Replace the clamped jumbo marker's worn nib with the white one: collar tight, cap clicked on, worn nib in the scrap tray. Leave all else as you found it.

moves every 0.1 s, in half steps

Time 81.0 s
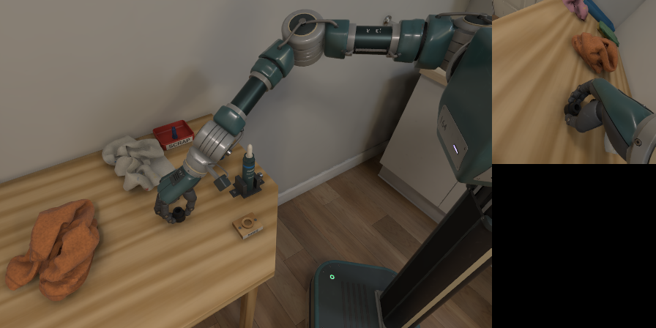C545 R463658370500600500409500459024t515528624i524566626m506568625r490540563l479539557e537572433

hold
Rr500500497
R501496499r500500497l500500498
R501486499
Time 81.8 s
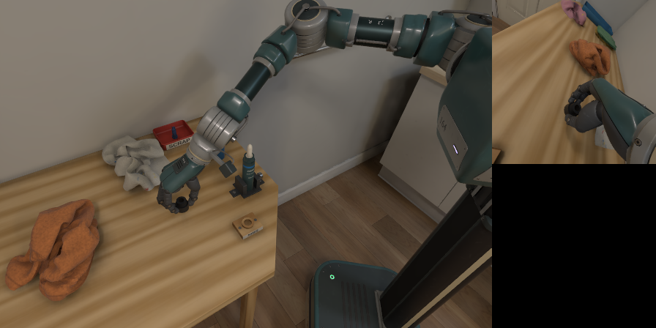C545 R467648372500600500410500457024t515528624i523566625m505568625r490541557l479539552e538566438

R560418535500490500500
R571416541500490500500
R575418543500492500500t501522493r500502499l500501499
R577422544501492499500
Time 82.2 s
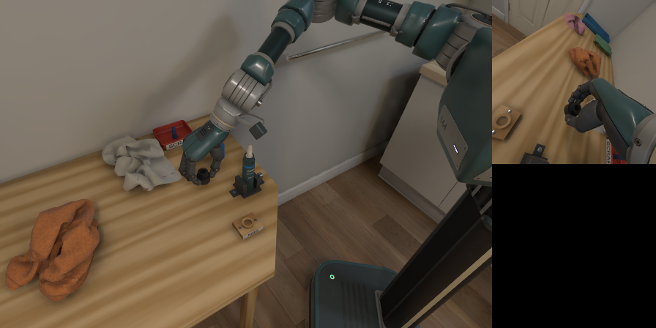C545 R481631381499600500412499452024t515528624i523566625m505568625r490542556l478541551e546554454

R579424545501490499500e557442567
R582430548501490499500
R583436549500490497500
R579452547500490497500
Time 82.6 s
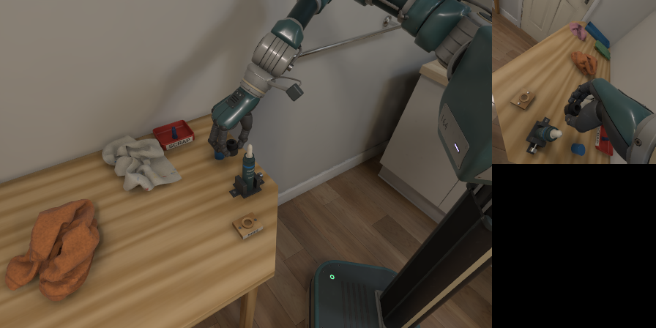C545 R498617391499600500416499446024t515528624i523565625m505568625r490543556l478541551e559544469

R568470541501490499500
R549496526501492499500
R529520515500494497500
R514538504499496499500
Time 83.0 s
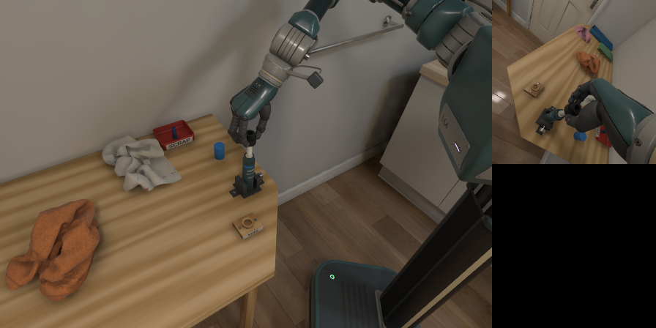C545 R507617397500600500419500441024t515528624i523565625m505568625r490543556l478541551e569543477

R506546500500498500500
R503542497
R500534497
R503520497
